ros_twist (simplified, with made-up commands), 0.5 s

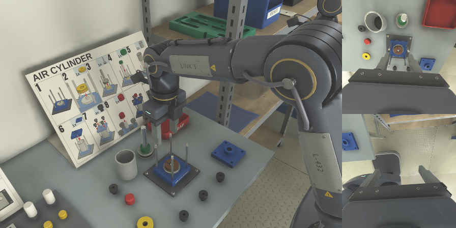R 329 -235 207, 0 0 -100, 0 -100 0, 110. L 522 193 145, 1 0 -100, 0 -100 0, 52. Base. Camera 141 588 650, 53 -58 -62, -74 -67 -1

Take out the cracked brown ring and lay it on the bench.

right_twist: {linear: {x: 0.000, y: 0.000, z: 0.000}, angular: {x: 0.00, y: 0.00, z: 0.00}}
right_gripper: {position: 0.110}
left_twist: {linear: {x: -0.034, y: 0.002, z: -0.107}, angular: {x: 0.00, y: 0.00, z: 0.00}}
left_gripper: {position: 0.052}
cmd_vel: {linear: {x: 0.000, y: 0.000}, angular: {z: 0.000}}
